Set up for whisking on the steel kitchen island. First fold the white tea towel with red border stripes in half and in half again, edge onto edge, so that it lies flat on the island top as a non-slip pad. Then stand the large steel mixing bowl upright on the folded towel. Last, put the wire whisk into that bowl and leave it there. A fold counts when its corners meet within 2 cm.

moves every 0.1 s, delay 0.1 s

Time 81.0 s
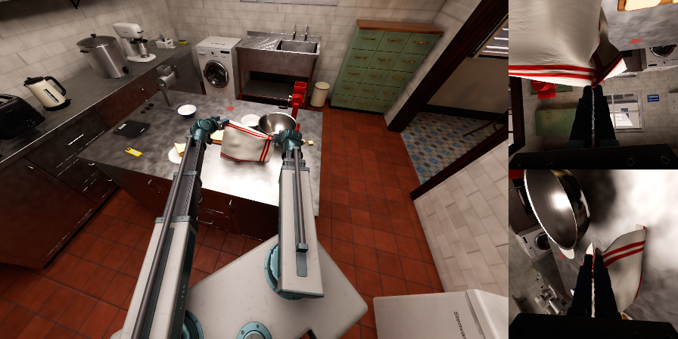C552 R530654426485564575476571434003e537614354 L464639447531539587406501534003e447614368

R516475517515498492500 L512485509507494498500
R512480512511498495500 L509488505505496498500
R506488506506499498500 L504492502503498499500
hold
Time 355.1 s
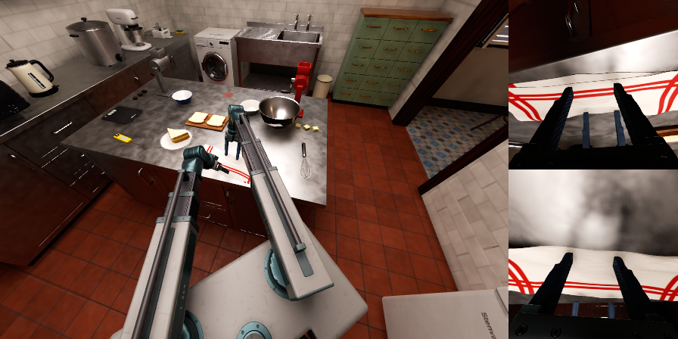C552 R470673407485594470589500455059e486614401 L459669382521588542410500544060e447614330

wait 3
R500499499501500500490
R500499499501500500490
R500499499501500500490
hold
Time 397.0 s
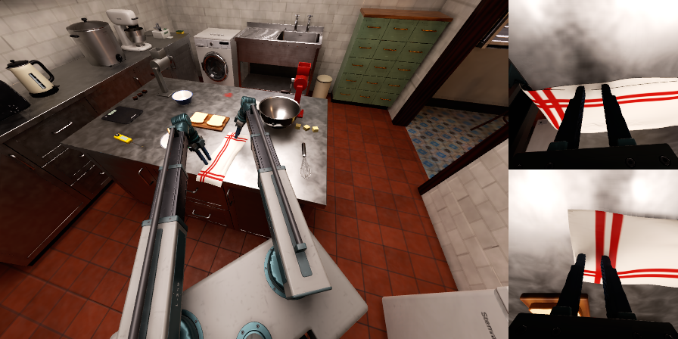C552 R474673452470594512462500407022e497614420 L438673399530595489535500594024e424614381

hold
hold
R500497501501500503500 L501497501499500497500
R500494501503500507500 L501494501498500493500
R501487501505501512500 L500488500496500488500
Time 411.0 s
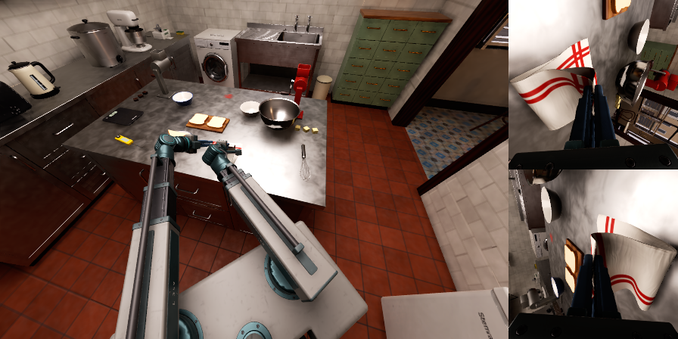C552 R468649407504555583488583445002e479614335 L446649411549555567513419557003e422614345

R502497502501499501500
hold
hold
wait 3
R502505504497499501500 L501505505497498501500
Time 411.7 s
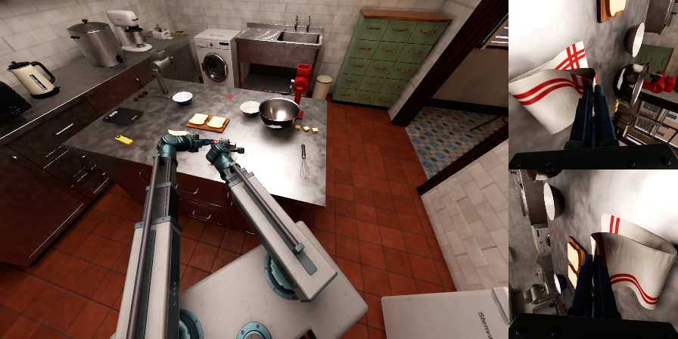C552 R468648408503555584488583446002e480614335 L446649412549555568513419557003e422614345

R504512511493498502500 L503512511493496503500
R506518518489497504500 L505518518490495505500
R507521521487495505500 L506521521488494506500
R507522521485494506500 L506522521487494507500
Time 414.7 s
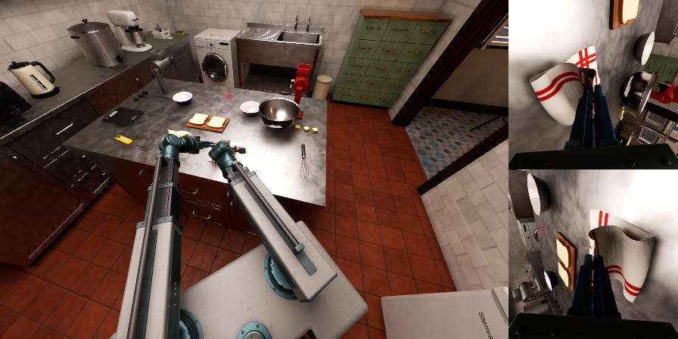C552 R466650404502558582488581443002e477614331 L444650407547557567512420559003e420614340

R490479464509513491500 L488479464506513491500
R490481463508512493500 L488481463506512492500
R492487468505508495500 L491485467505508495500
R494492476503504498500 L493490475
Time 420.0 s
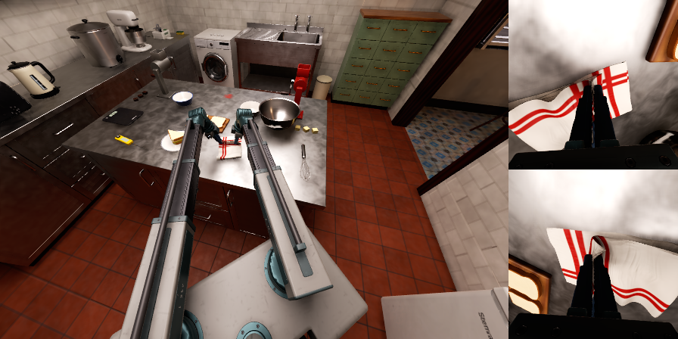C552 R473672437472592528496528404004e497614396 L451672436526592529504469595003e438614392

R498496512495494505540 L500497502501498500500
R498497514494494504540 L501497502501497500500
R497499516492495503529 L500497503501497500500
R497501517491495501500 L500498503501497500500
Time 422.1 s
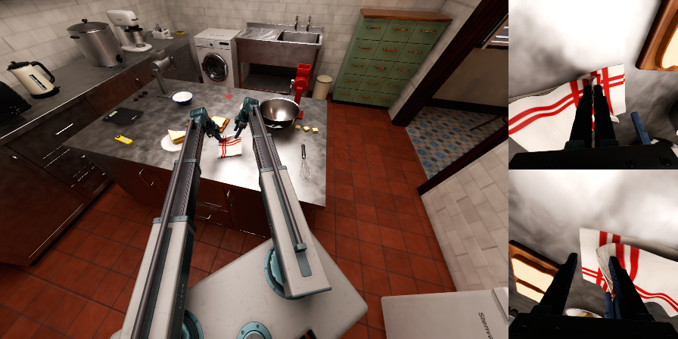C552 R472669452459588526510533406040e501614411 L450671439522591534495466594003e439614393

R494483503518498502486
R484487512512498501500
R476494519504498501487
R472501521496497501500
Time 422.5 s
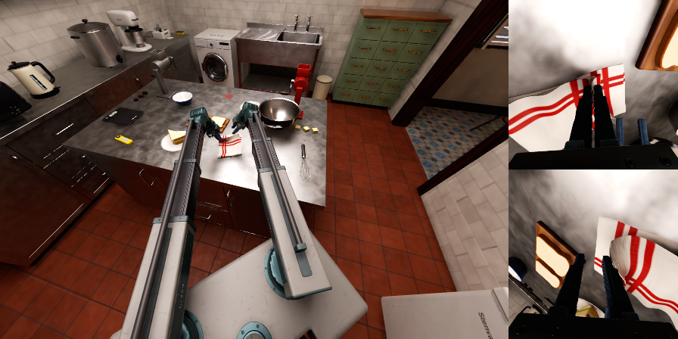C552 R466665456457581540513550414014e498614407 L450671440522591534495466594003e439614393

R474507516488497500500
R479512508483499498500
R487513500481500495500
R495512494480500493500
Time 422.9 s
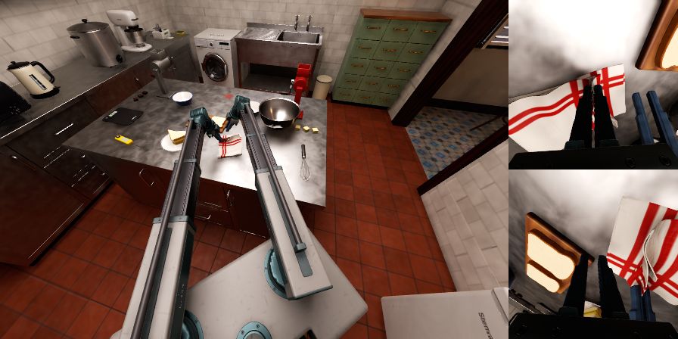C552 R457670461459589520516529406014e488614424 L450671439522591534495466594003e439614393

R500510492480501492500
R501506493481501492500
R501503495486500494500
hold
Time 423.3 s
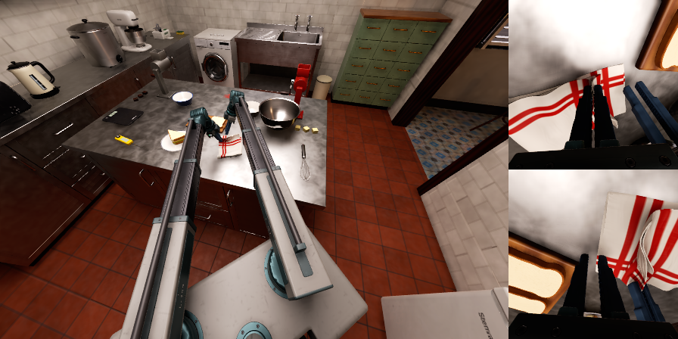C552 R457674459469595496516502401014e483614436 L450672439522591534495466594003e439614392

R500498498498500499500
hold
hold
hold
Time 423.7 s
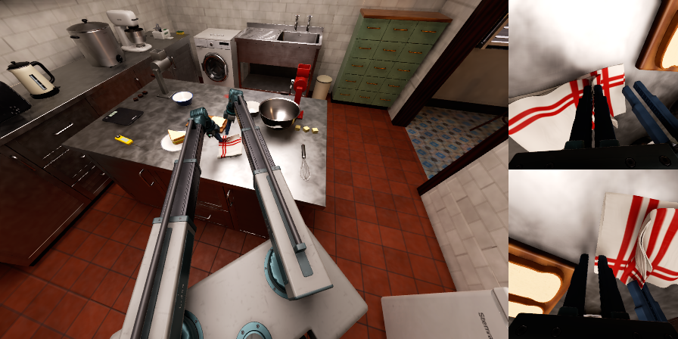C552 R457674459469595495516500401014e482614438 L450671439522591534495466594003e439614393

R499500501502500496500
R499503503503499492500 L501497499
R499503502502499490500
R500503500502500489500
R500502499502500488500
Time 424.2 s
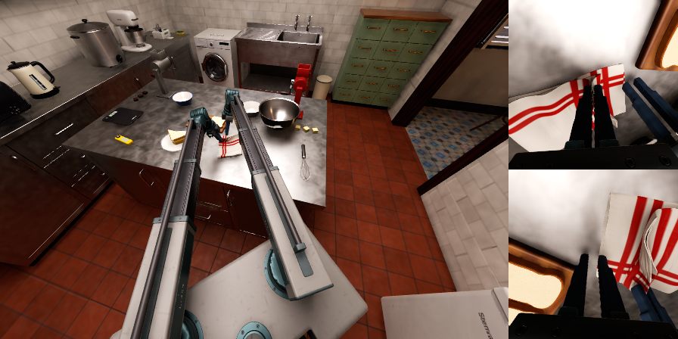C552 R457676460481598497517500401014e475614437 L451671439522591534495466594003e439614392

R499501499502500489500
R500500499502500491500
R500499499501500494500
R500499499
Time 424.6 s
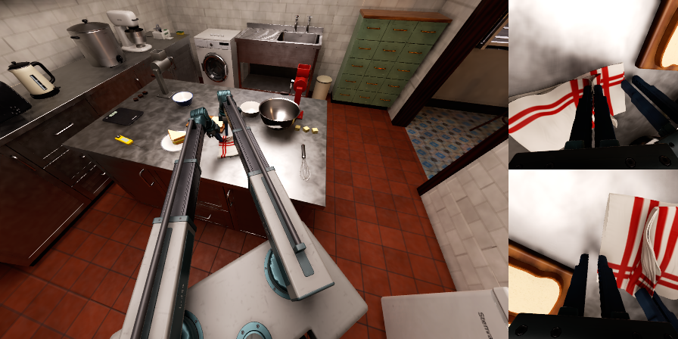C552 R457677460495600500517500401013e467614437 L451671440522591535495466594003e439614393

hold
R500499499501500500500
hold
hold
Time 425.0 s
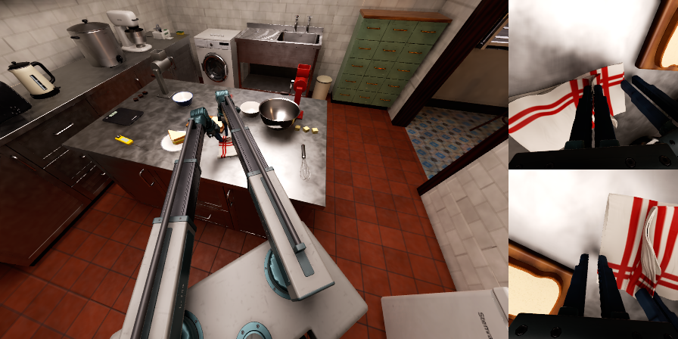C552 R457677460497600500517500401013e467614437 L451671440522591534495466594003e439614393

hold
hold
hold
L499499500
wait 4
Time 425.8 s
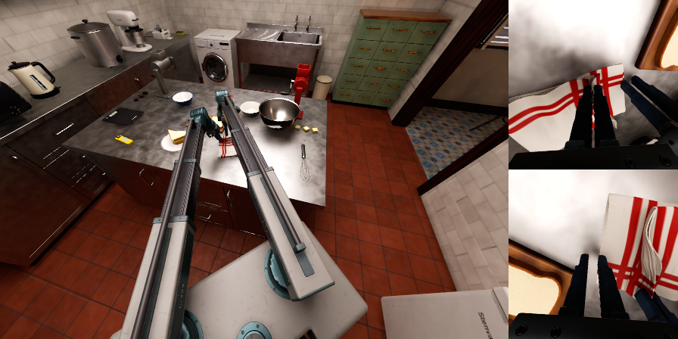C552 R457677460498600500517500401013e467614437 L450671440522591534495466594003e439614393

L500499501500499500500
L499499503
L499499506500498500500
L500499507500497500500
L501499508500497500500
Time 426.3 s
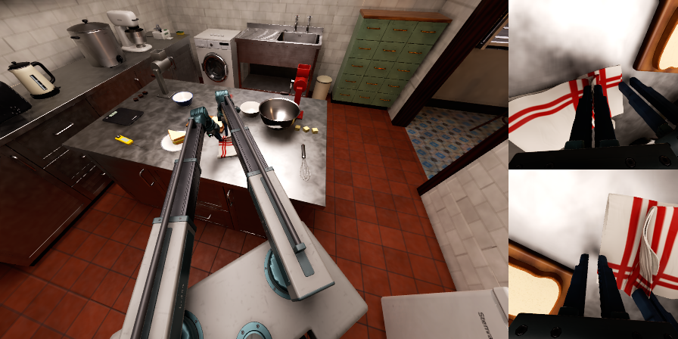C552 R457677460498600500517500401013e466614437 L450671442521591535493466594003e439614396

L500499508500497500500
L499499508
L500499506501498500500
L500499503
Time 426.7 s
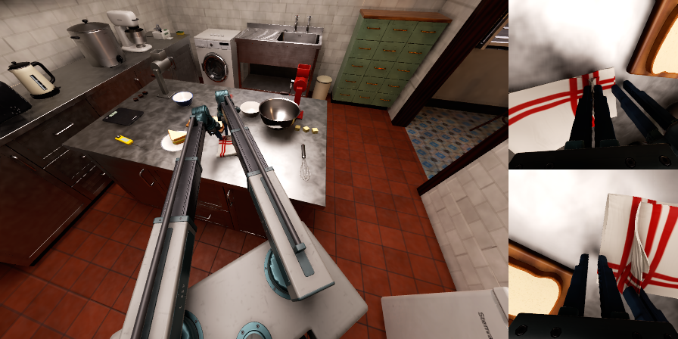C552 R457677460498600500517500401013e466614437 L450671445520591535489466594003e440614398

hold
hold
L500499500500500500500
hold
L499500502498499499500
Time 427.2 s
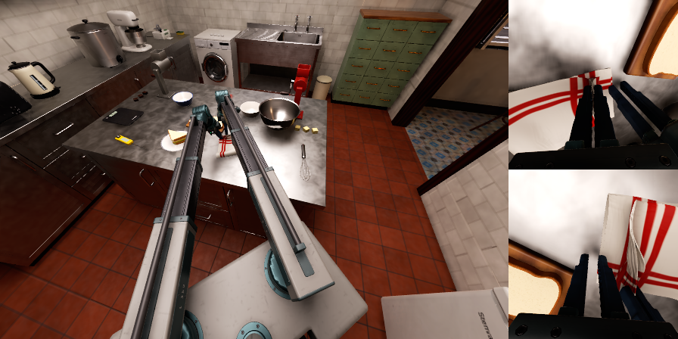C552 R457677460498600500517500401013e466614437 L450671446520591536489466593003e440614399

L499501504496499498500
L499502506494499497500
L500502506493498497500
L500502506492498497500
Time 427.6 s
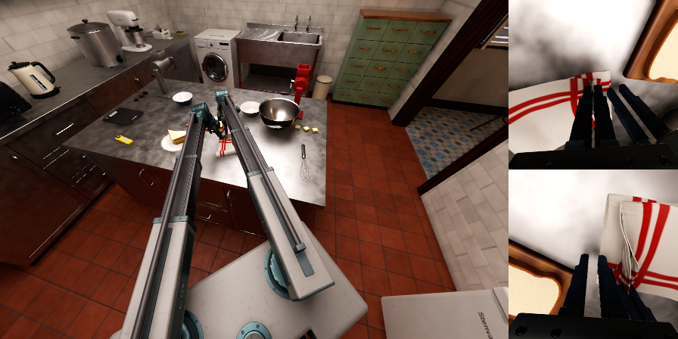C552 R457677460498600500517500401013e466614437 L450672448523593529485474595003e438614405

L500502505493499498500
L500501504494499499500
L500501502496499499500
L500500501
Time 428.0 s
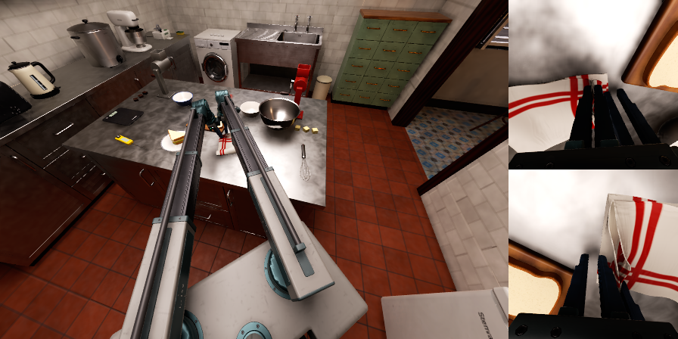C552 R457677460498600500517500401013e466614437 L450673450525595521483483597003e437614412

hold
L500499500500500500500
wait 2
L500499500500500500511
L500499502501500500500
L499498504501500500524
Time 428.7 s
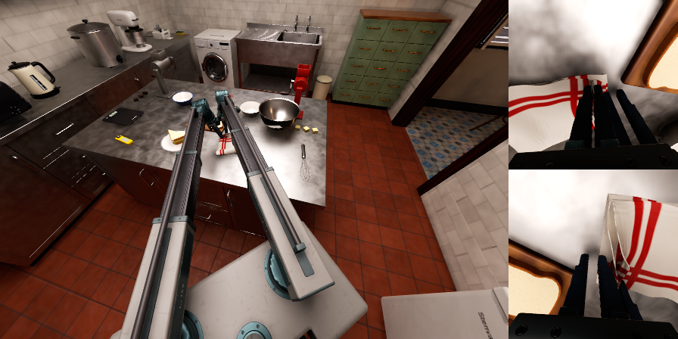C552 R457677460498600500517500401013e466614437 L450673451525595521483483597003e437614413

L499498506502500501500
L498498507503500501500
L499498505
hold
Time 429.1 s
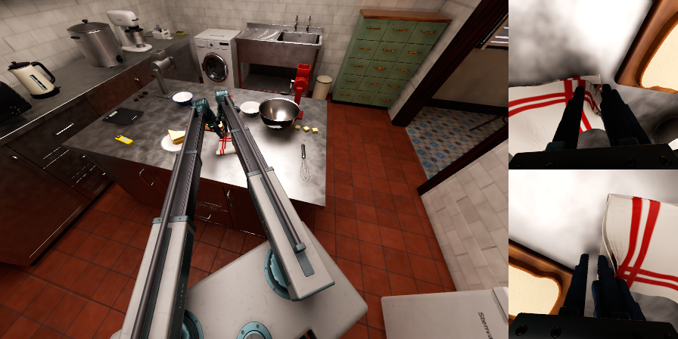C552 R457677460498600500517500401013e466614437 L449673453524594524484480597027e437614414

hold
hold
R500498499500500505500
R500497499499500509500
R500496500499500512500
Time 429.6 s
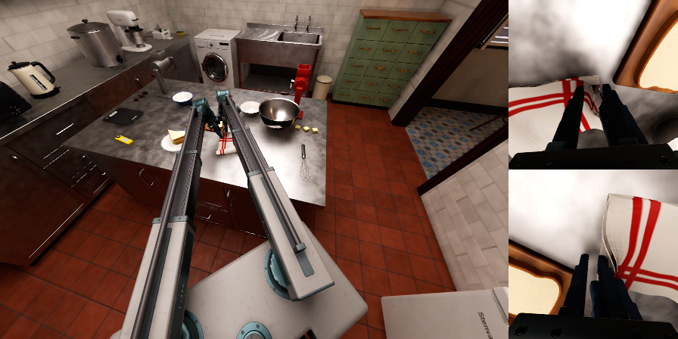C552 R457677460492600498517500401013e470614437 L449673453524594524484480597027e437614413

R500495501499500512500
R501493504499500511500
R503493508499500510500
R504493510499501507500
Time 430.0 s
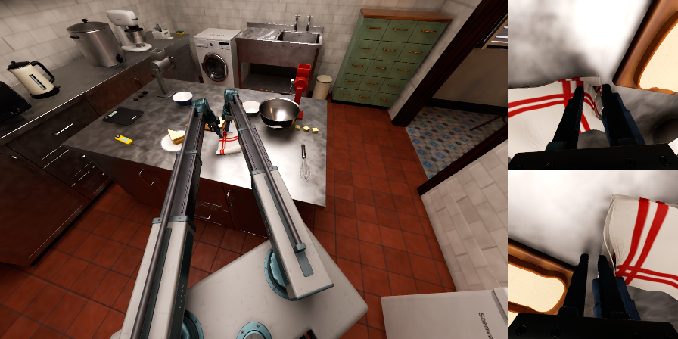C552 R457675462476597496517500401014e479614440 L449673453524594524484480597027e437614413

R503494510500500504500
R501496506500500502500
hold
hold
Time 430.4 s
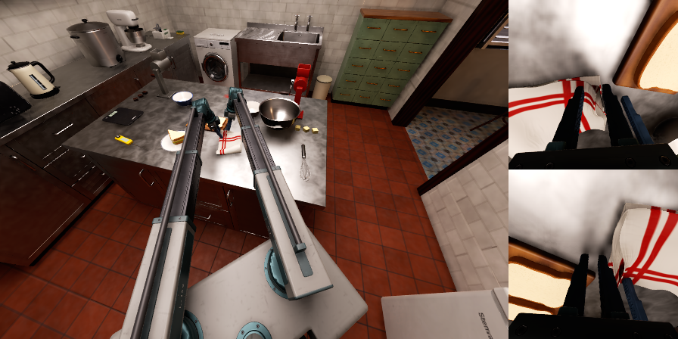C552 R458675465472596496517500401014e482614443 L449673453524594524484480597027e437614413

hold
hold
R500497499500500500486
hold
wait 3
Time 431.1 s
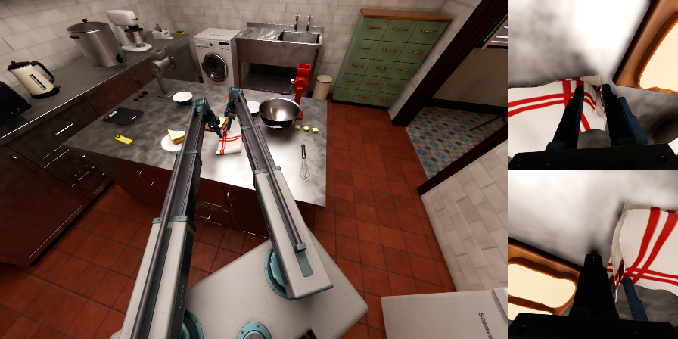C552 R458675465472596496517500401000e482614443 L449673453524594524484480597027e437614413

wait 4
L501495500505500501500
L501493501510500502500
L503491500510500502500
L503492499509500501492
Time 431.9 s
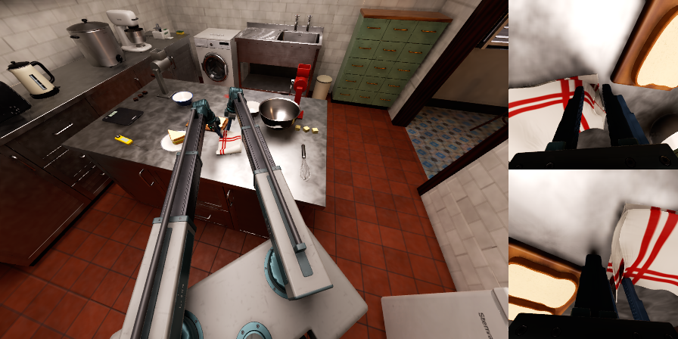C552 R458675465472596496517500401000e482614443 L450672454522592532484471594027e439614407

L503494498
L502497496501500500484
L501499496498500500500
L500499495
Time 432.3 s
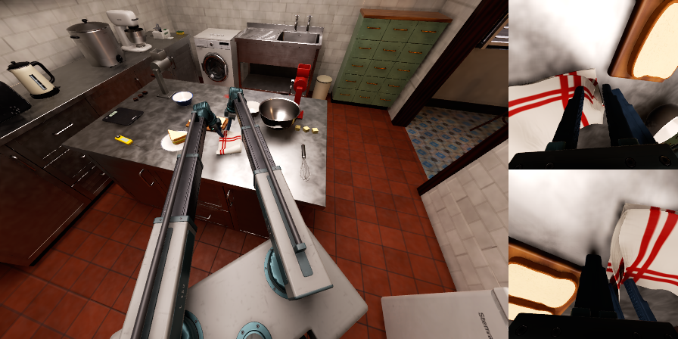C552 R458675465472596496517500401000e482614443 L451671453522590537484466593022e440614405

L500498496499500499500
L500498498
hold
hold
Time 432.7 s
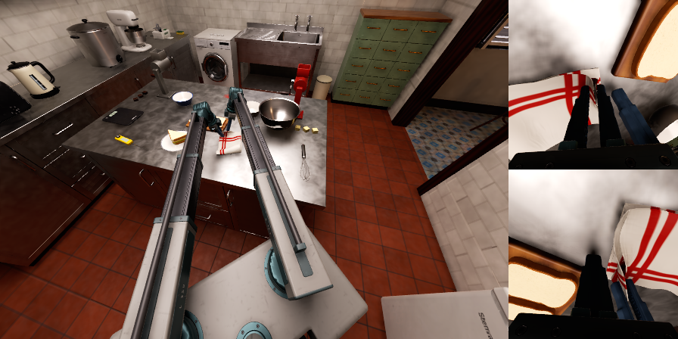C552 R458675465472596496517500401000e482614443 L451671452522591535484468593011e439614405

L500498498500500500500
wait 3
L500498497499500500500
L500499495
L500499494499500500500
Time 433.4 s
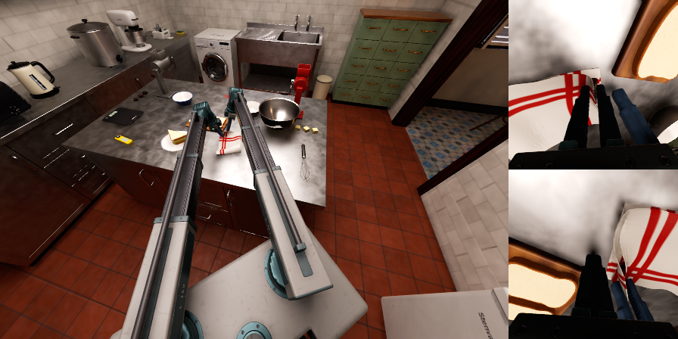C552 R458675465472596496517500401000e482614443 L451672452522591534484469594011e440614405

L500499494499500500500
L500498496499500500500
hold
hold
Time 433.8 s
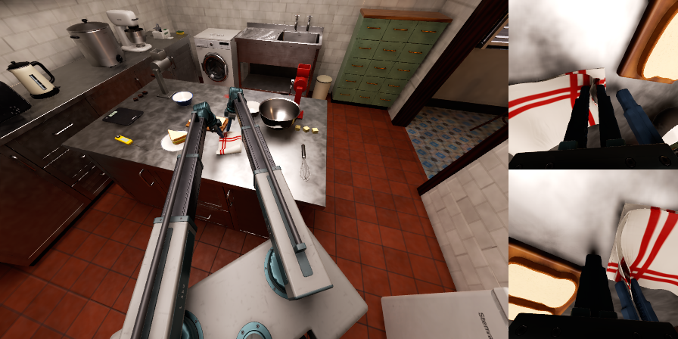C552 R458675465472596496517500401000e482614443 L451672450522592533484470594011e440614404

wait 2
L500498497499500500495
L501499495498500499495
L501498496499500499495
hold
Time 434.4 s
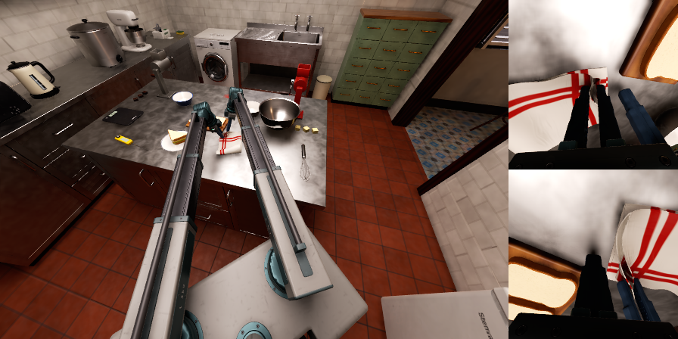C552 R458675465472596496517500401000e482614443 L452672449523592531484472595011e440614404

hold
hold
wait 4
L499495497504500501500
L499492495509500502500
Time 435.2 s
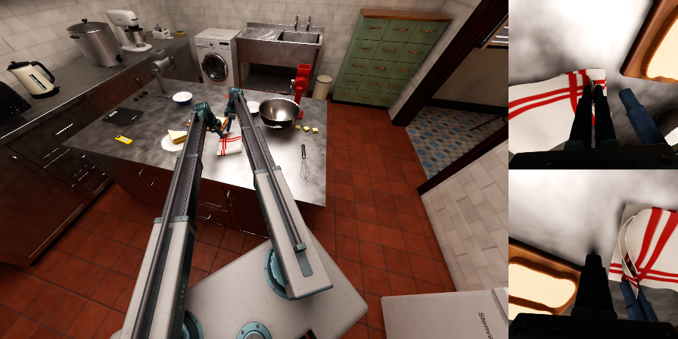C552 R458675465472596496517500401000e482614443 L451672449523592533484470594004e440614403

L499487493514500503500
L499483491516500503500
L499481488517500503500
L499479487517500503500
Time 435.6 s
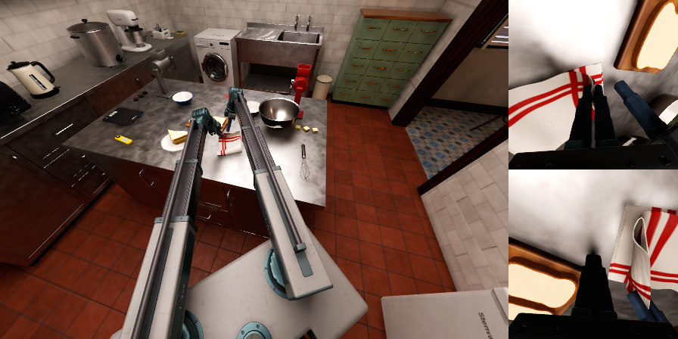C552 R458675465472596496517500401000e482614443 L451666445519583553486449585004e442614387

L499477485517500503500
L499476482517500502500
L500475479516500502500
L500474478516500502500
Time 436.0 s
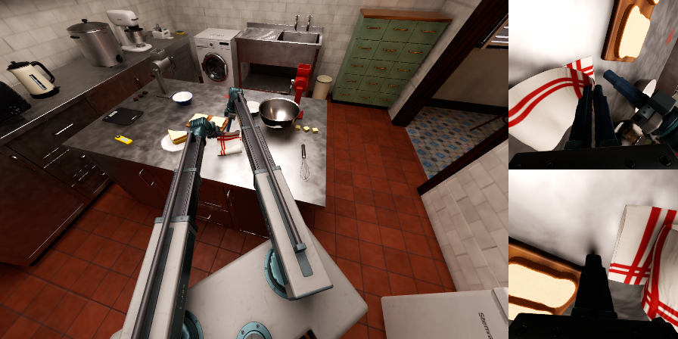C552 R458674465472596496517500401000e482614443 L451657438516568571488430570004e443614368

L500475479514500502500
L500478481512500502500
L500486488507500501500
L500494495
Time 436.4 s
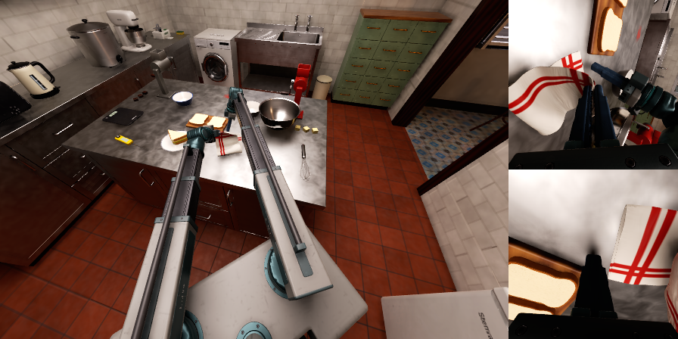C552 R458674465472596496517500401000e482614443 L451649431514556582490419558004e444614355

hold
hold
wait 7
R501498491 L500489493506500501500
R503499484500500498500 L501479487511500502500
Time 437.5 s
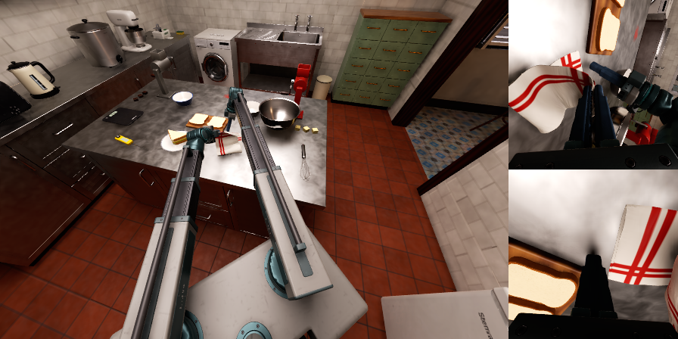C552 R458675465472596496517500401000e482614442 L451649431514555582491418557004e444614353

R503499481501500496500 L502474481513500502500
R502500484501500495500 L501472479514500502500
R501501490501500493500 L501474476513500502500
R500502496501500492500 L501477474511500502500
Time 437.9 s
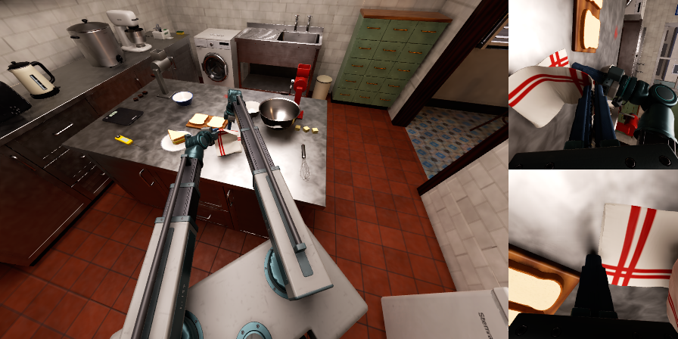C552 R460676458480598497517500401000e479614436 L452638422512537592494408538004e446614339

R500501499502500491500 L502482473508500501500
R500501499502500490500 L503488472505500501500
R500500499502500491500 L503494472
R500500499501500493500 L503498474
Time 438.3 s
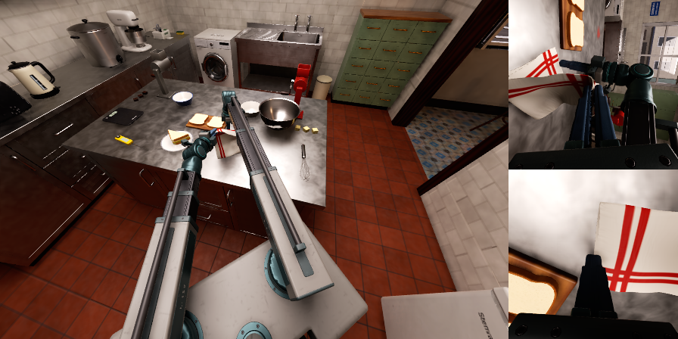C552 R460677458493600499517501401000e472614435 L453633411512530595495405531004e447614326

R500499499500500496500 L502500484
R500499499
hold
hold
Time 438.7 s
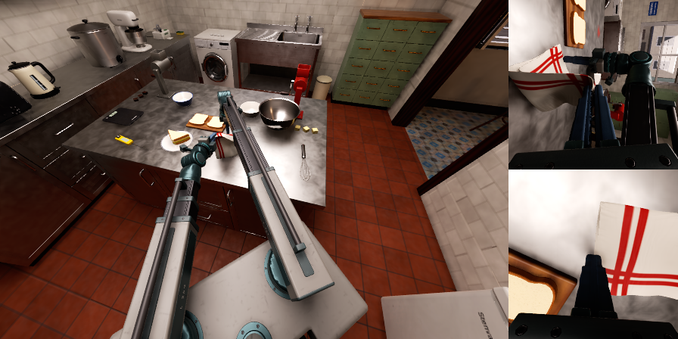C552 R460677458497600499517500401000e470614435 L453633407512530595496405531004e447614322

L500499499
hold
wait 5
L501505495497500499500
L502511491494500499500
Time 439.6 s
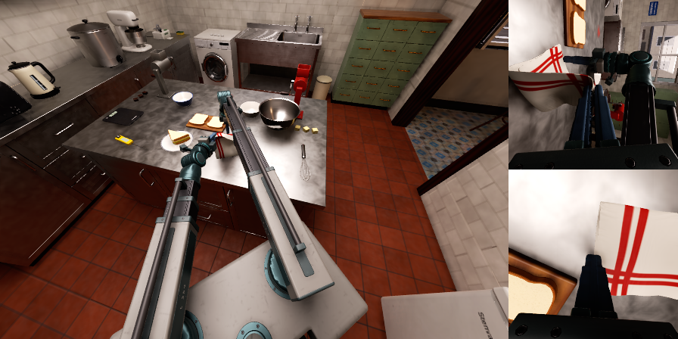C552 R460677458497600499517500401000e469614435 L453634406512532594495406533004e447614322

L501514493492500499500
L500515500492500498500
L498513510493500499500
L498510519494500499500
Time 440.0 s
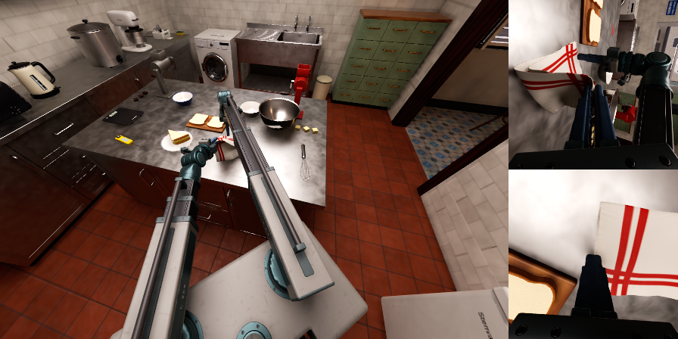C552 R460677458497600499517500401000e469614435 L453640406513542590493410543004e447614325

L498508526495500499500
L497509530495500499500
L496511532494500499500
L497513532492500499500
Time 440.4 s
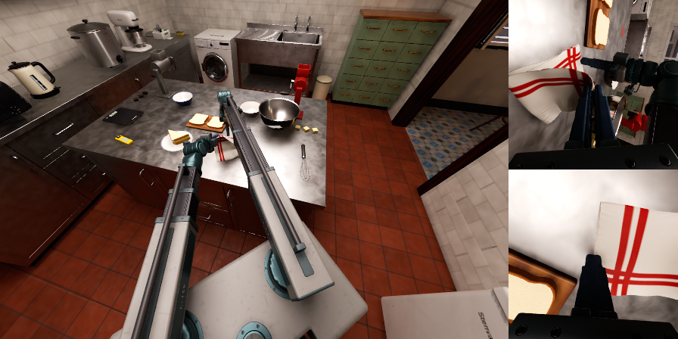C552 R460677458497600499517500401000e469614435 L452645419513549586492414550004e445614340

L498515529491500499500
L498515524491500499500
L499509513494500499500
hold
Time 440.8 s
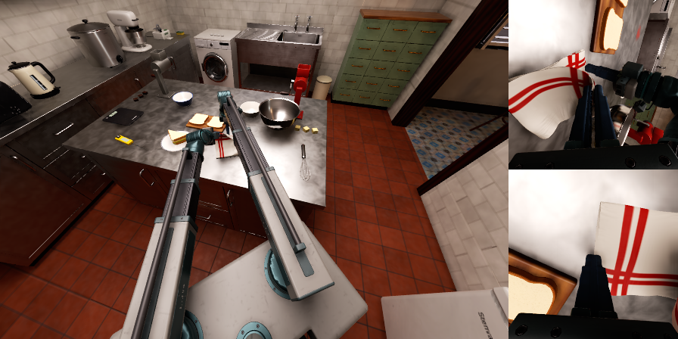C552 R460677458497600499517500401000e469614435 L451651429514558580490420560004e444614354

L500499499
hold
hold
hold
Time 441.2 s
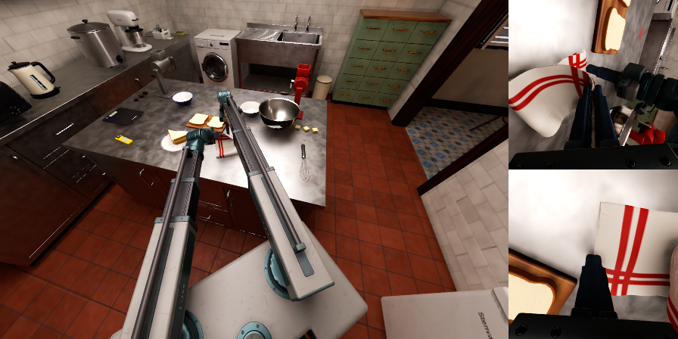C552 R460677458497600499517500401000e469614435 L451651429514558580490420560004e444614354

hold
L500499499
hold
hold
hold
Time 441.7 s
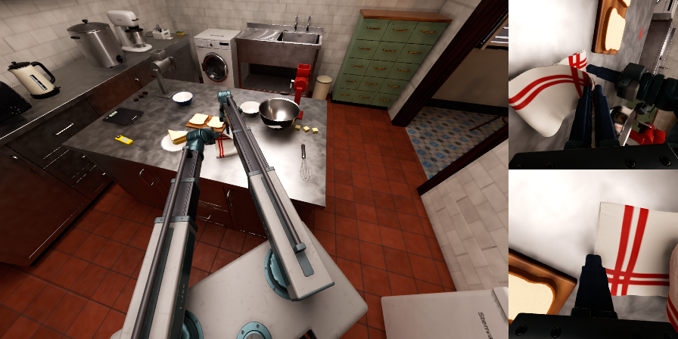C552 R460677458497600499517500401000e469614435 L451651429514558580490421560004e444614354

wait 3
L499506508496500499500
L498514517491500498500
L498521523486500498500
L499523522484500498500
L499524521482500497500
